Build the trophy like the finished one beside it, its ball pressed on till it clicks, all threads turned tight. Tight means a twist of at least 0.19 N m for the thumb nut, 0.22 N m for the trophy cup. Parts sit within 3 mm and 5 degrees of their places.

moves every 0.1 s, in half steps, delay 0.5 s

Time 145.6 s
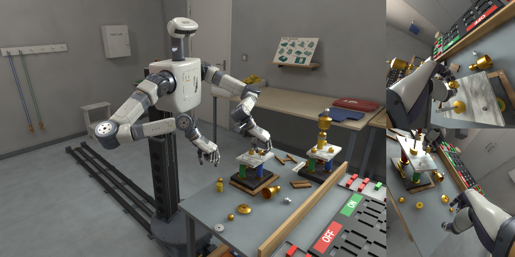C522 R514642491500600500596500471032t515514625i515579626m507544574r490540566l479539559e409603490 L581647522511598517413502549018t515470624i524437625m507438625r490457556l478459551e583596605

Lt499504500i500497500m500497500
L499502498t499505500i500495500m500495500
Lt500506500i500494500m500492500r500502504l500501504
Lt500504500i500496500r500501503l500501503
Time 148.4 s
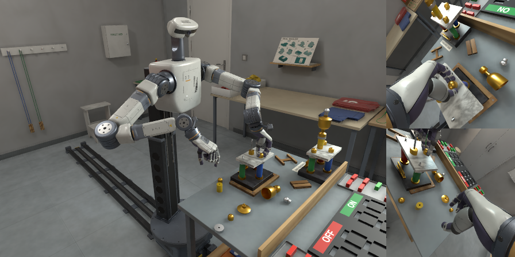C522 R514642491500600500596500471032t515514625i515579626m507544574r490540566l479539559e409603490 L581650522482598490415479452021t516472624i524436625m506435625r490460565l479461559e581585597

L499498498498610501500t498486496r500499497l500500498
L499498498498604501500e513494527
L499500498498596501500
L499500498498596501500r500499498l500499498
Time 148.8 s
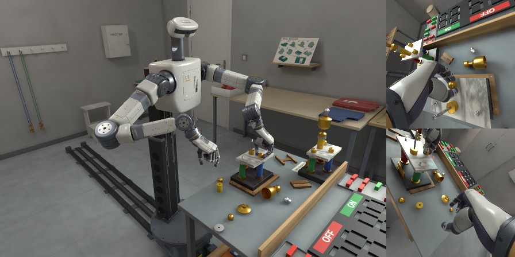C522 R514642491500600500596500471032t515514625i515579626m507544574r490540566l479539559e409603490 L581650522480598506407479529019t517471624i523438625m506436625r490460561l479460555e588583608

L499500498498596501500
L500498500500596500500
L500498500501596502500t498486496r500498499
L500500500501600502500
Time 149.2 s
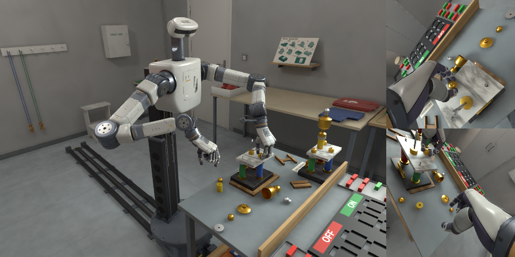C522 R514642491500600500596500471032t515514625i515579626m507544574r490540566l479539559e409603490 L581650522491598519456479587019t516471624i524437625m506436625r490460558l478460553e592581615

L498500501500604500500e474508450
L498500501500606500500
L500498500501610502500
L500498500501598502500t498491497i499504498m500505498
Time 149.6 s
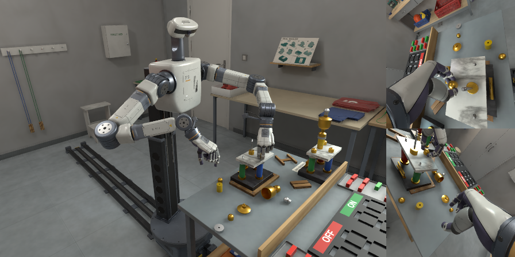C522 R514642491500600500596500471032t515514625i515579626m507544574r490540566l479539559e409603490 L581650522506598520523479595019t516471624i524438625m506436625r490458556l478459551e591583615

L500498500501558502500t499498500i500501500m500501500
Lt500502500i500499500m500499500
Lt500504500i500497500m500497500
L499500498t500506500i499493500m500494500r500501501l500500501
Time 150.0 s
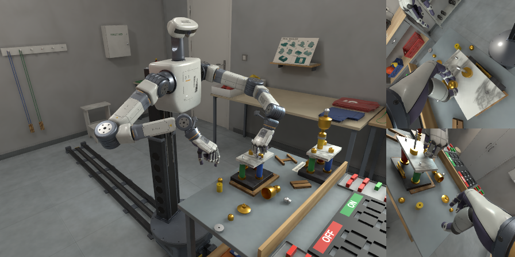C522 R514642491500600500596500471032t515514625i515579626m507544574r490540566l479539559e409603490 L581650523519598509586479546019t516471624i524437626m506436626r490457556l478458551e586585606

Lt499506499m500494499r500502504l500501503
Lt499503500i500495500m500497500l501503504
Li500499500r500502506l501502505
Lm500501500r500500504l500501503
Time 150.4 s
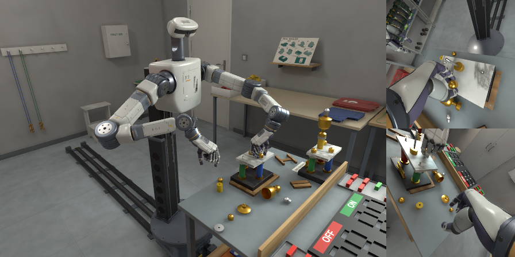C522 R514642491500600500596500471032t515514625i515579626m507544574r490540566l479539559e409603490 L581650522520598500598480503021t517471625i524435626m506435626r490457556l478458551e581585597

Li500501500r500500503l500500502
L500500500500498500500r500500502l500500502
L500500500500468500500r500500502e516496521
L502498499500426500500l501500502
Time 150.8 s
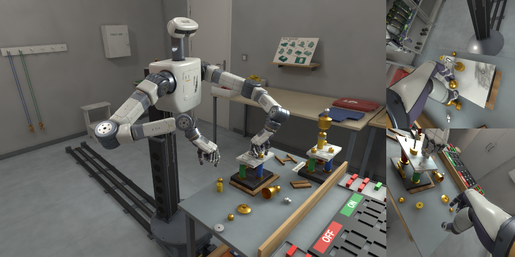C522 R514642491500600500596500471032t515514625i515579626m507544574r490540566l479539559e409603490 L581650522520598500598480503033t516477624i523429626m506429625r490459559l478460553e581585597

L502496499500398500500r500500502l501500502
L502498499500392500500e537496562
L502500499500394500500l500500501
L502500496500398500500
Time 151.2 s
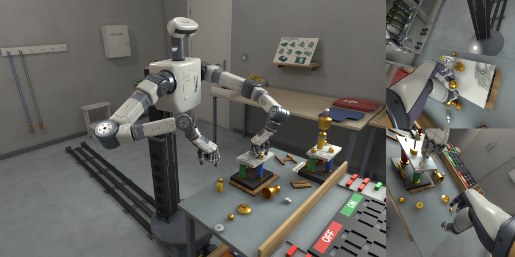C522 R514642491500600500596500471032t515514625i515579626m507544574r490540566l479539559e409603490 L581650522520598501598480503033t516477624i523429626m506430626r490459563l478461556e581585597

L502500496498400501500
L502500499500402500500
L503500501500402500500
L504498500500400500500
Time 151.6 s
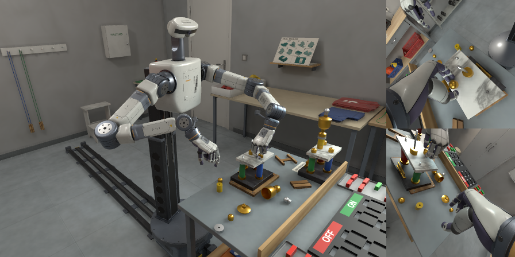C522 R514642491500600500596500471032t515514625i515579626m507544574r490540566l479539559e409603490 L581649523516598513576479562033t516477624i523429626m506430625r490459565l479461559e588585608

L503500501498400501500
L502500499500396500500
L503502501500390500500
L503500501500388500500e480508461
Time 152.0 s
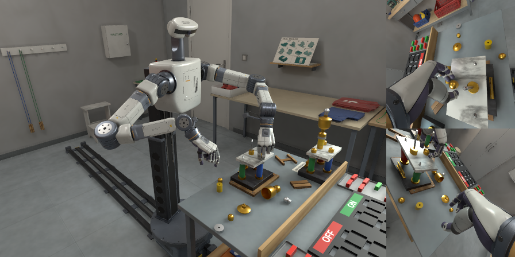C522 R514642491500600500596500471032t515514625i515579626m507544574r490540566l479539559e409603490 L581650522505598520523479595033t516477624i523429626m506430625r490459566l479461559e592582616

L502500503500390500500
L502500503500390500500
L500502504501390502500e466518448
L498502504503390501500
